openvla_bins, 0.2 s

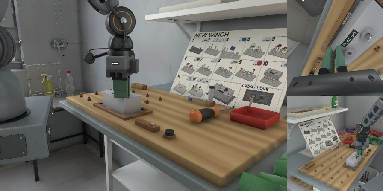R -61 -8 604, 0 97 24, 18 -23 96, 8. Camera 219, 0 -97 -24

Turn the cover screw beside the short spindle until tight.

128 128 129 127 138 131 62
